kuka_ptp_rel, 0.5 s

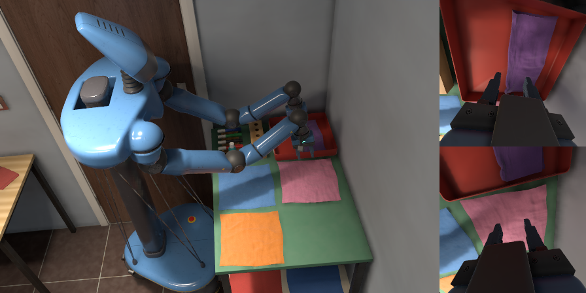R joints -20 56 62 -3 -109 -70, 699 -7 886, 16 0 -99, 99 -3 16, 48. L joints -2 51 73 0 -115 91, 705 192 885, 16 0 -99, 99 -2 16, 50. Torso joints 497. Base. Camera 418 -1282 2217, -5 72 -69, 99 -3 -11

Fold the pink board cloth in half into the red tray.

R: PTP_REL {A1 5.71, A2 -0.75, A3 1.54, A4 1.67, A5 -4.11, A6 -4.45}
L: PTP_REL {A1 -5.66, A2 3.46, A3 -7.19, A4 -0.50, A5 0.26, A6 4.86}
L: GRIP(49.8)
